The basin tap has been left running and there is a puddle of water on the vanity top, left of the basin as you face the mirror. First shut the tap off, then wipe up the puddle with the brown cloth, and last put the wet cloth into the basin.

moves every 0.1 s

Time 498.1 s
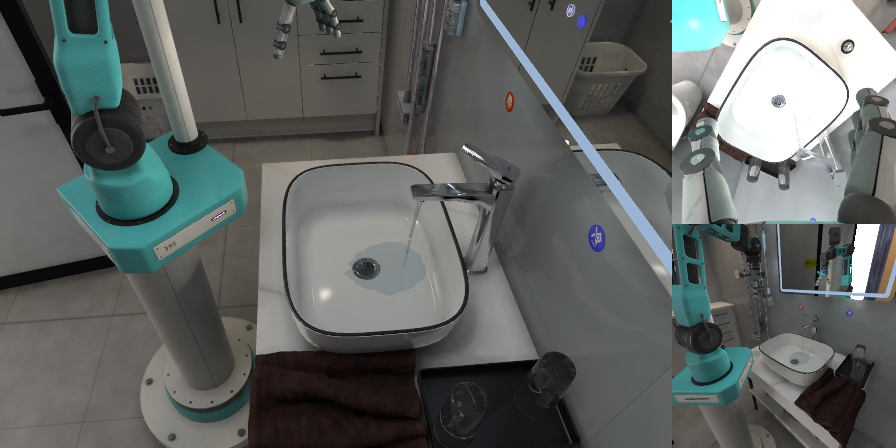C547 R486599456500600500570500571106t500436622i519562623m500562623r481562623

hold
R505502498500501500500
R512505494500503500500
R522509490500506500500
R532512486500508500500
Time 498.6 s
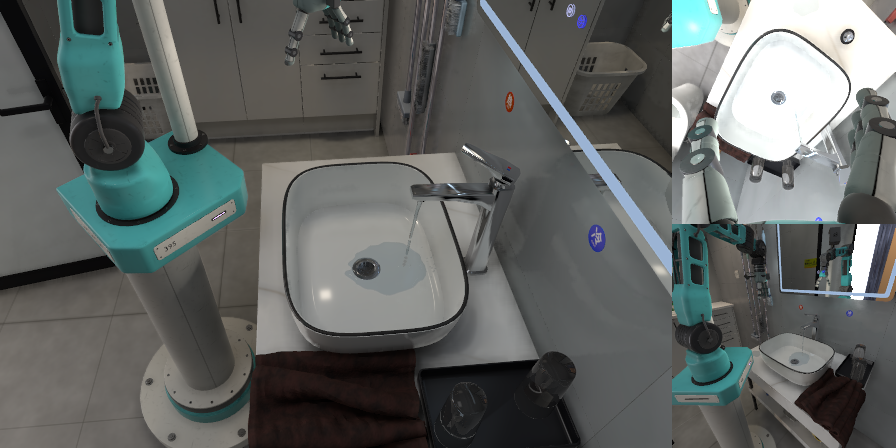C547 R494602453500600500574500567106t500436622i519562623m500562623r481562623

R539515482500510500500
R543516480500511500500
R544517480500511500500
R545518480500511499500
R543517480499511499500
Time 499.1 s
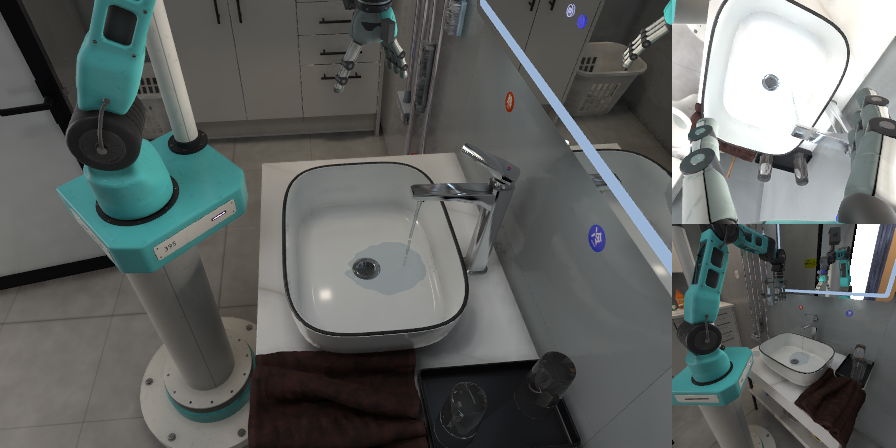C547 R518611442500600500587500550106t500436622i519562623m500562623r481562623

R543517480499511500500
R544517480500511500500
R543517480500511499500
R543520480500511499500
R542523481500511499500
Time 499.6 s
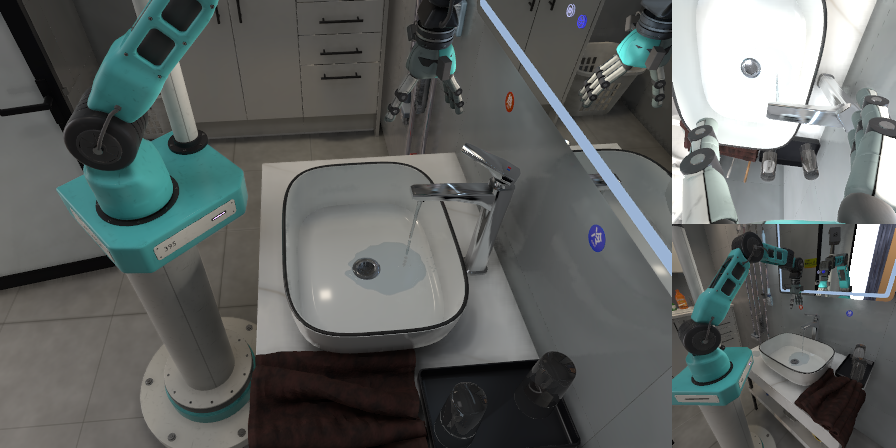C547 R542621431500600500595500530106t500436622i519562623m500562623r481562623

R535527484500510500500
R526531488500509500500
R516528493500507499500
R507521497500505499500
R502515499
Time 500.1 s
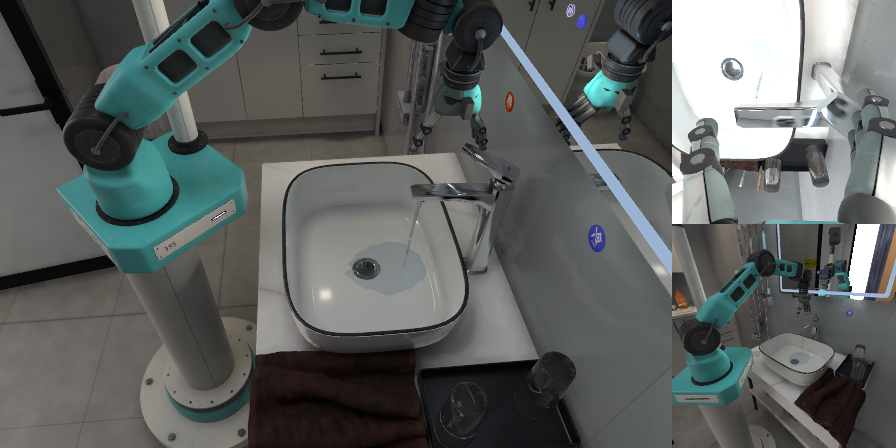C547 R552635427500600500599500517106t500436622i519562623m500562623r481562623

R500512500
R500511500
R500511500
R500511500
R500511500
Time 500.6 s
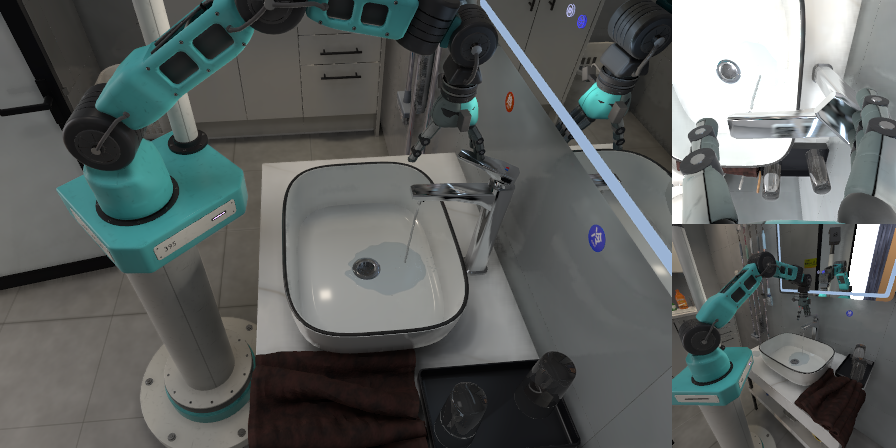C547 R552640427501600500599499517106t500436622i519562623m500563623r481562623

R500511500
R500512500
R500512500
Rm500498501
R500510499r500497502
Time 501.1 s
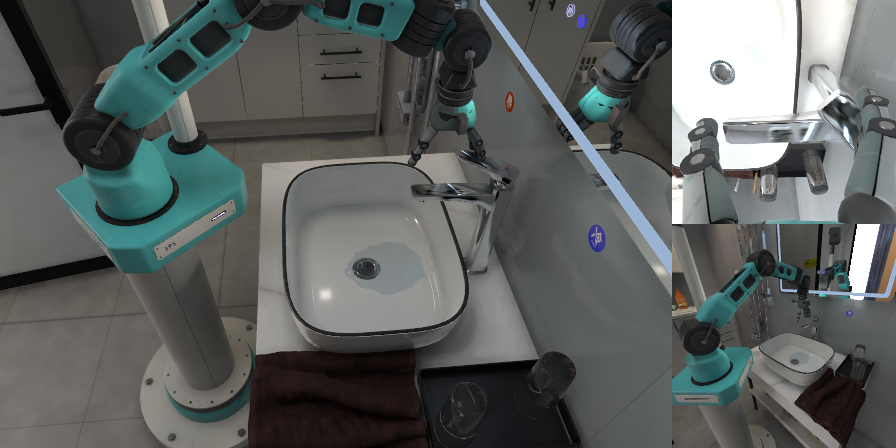C547 R552642427504600500598496518106t500436622i519562623m500565622r481565622

Rm500496502r500496502
R500510499500501505500
R499506499500500505500m500495502r500495502
R499498498500497505500r500495502
R498487497500494505500m500494502r500494502
